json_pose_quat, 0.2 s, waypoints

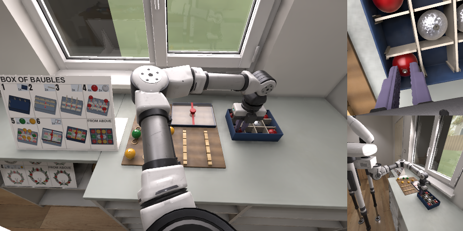R 736 -132 56, 0 0 -100, 25 -97 0, 15. Base. Head 16 45. Camera 248 22 559, 68 19 -71, 28 -96 0
{"arm": {"position": [0.736, -0.132, 0.056], "rotation": [0.000, 0.992, 0.125, 0.001], "gripper": 0.015}, "base": [0.000, 0.000, 0.000], "head": [0.279, 0.787]}

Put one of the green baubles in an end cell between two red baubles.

{"arm": {"position": [0.736, -0.131, 0.071]}}
